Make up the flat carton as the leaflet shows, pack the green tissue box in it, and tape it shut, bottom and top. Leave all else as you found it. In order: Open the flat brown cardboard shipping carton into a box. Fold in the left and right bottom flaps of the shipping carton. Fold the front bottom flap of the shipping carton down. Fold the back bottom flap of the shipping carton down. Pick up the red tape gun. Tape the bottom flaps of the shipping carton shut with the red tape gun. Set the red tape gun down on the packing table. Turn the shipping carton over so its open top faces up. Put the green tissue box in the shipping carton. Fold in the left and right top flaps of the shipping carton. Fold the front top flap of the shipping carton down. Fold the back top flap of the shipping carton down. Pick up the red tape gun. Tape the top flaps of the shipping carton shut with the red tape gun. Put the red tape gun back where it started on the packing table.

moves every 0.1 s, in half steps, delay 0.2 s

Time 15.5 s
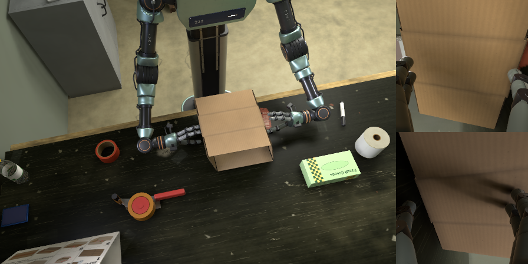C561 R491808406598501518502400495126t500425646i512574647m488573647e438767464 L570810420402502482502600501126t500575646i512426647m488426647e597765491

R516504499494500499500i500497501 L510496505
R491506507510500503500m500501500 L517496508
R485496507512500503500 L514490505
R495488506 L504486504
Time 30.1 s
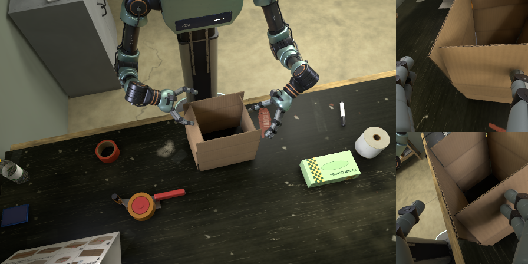C561 R487763417584555506484534407109t500438645i512563646m488565645e415771478 L550767399431556453461526588126t500577645i512426647m488426647e584769497

R534518505513494493500i500499500m500492502 L480528498495488508500
R530524503517494491500i500501500m500491502 L482532500495488508500
R522530500519494492500m500490503 L486534503495488506500
R514536499519494494500m500491502 L490538503495488506500
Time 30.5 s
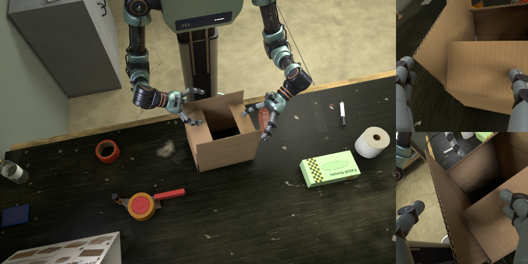C561 R494766417585551512487542410107t500438645i512559647m488564645e426774478 L546772398431552449455525586126t500576645i512426647m488426647e579772501

R506538497518494496500 L494538503493490505500
R501532492518494496500m500496501 L498534502494492503500
R502516480518492500500m500499501 L500520502496494502500
R503506470514492501500m500502501
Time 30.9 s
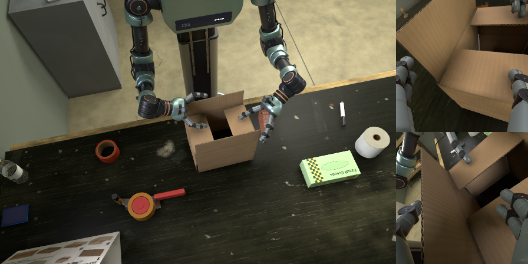C561 R496772416587546521492553416103t500438646i512560647m488555647e430774476 L545778399432547444449524582126t500575645i512426647m488426647e576774507

R503508464508498497500m500505500
R503508464501502492500m500507499
R501510466493504491500m500509498
R501514468489504489500m500510498 Lt500503499
